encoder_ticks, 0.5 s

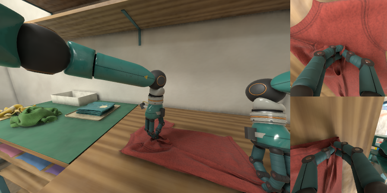R joints 88 45 -99 70 116 -83 -145, 446 -209 23, -44 0 -90, -90 -1 44, 0, tips 0 -17 143, 12 -4 145, -12 -4 144. L joints 83 32 -79 64 -95 77 20, 551 98 24, 0 1 -100, 87 -49 0, 0, tips 0 14 143, 12 4 144, -12 3 144. Torso joints 481. Base. Head 18 14. Camera 197 28 287, 92 29 -24, 30 -95 0
3047,2557,921,2842,3367,1105,404,0,0,-17,143,12,-4,145,-12,-4,144,2996,2409,1147,2778,965,2926,2275,0,0,14,143,12,4,144,-12,3,144,481,0,0,2048,2247,2209

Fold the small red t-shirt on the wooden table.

3046,2553,923,2827,3369,1099,395,0,0,-4,139,12,-6,142,-12,-5,142,2999,2403,1148,2763,967,2927,2267,0,0,3,139,12,6,141,-12,5,141,481,0,0,2048,2247,2209
